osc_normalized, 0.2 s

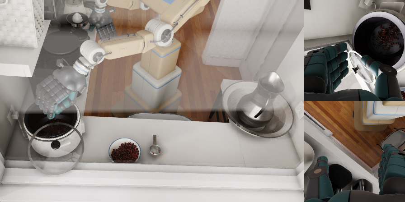R 305 -242 42, 0 0 -100, 0 100 0, 156, tips 0 -96 181, 43 93 184, 14 93 184, -14 93 184, -43 93 184. L 886 224 258, 74 -1 -68, -68 1 -74, 39, tips 0 34 181, 43 -31 183, 14 -31 183, -14 -31 183, -43 -31 183. Camera 1168 918 1166, -51 -40 -76, -72 69 12

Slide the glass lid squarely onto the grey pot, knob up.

[0.000, 0.000, 0.000, 0.000, 0.000, 0.000, -1.00, 0.000, 0.000, 0.000, 0.000, 0.000, 0.000, 0.000, 0.000, 0.000, 0.000, 0.000, 0.000, 0.000, 0.000, 0.000, 0.081, 0.133, 0.016, -0.007, -0.118, 0.035, 0.49, 0.000, 0.000, 0.000, 0.000, 0.000, 0.000, 0.000, 0.000, 0.000, 0.000, 0.000, 0.000, 0.000, 0.000, 0.000]
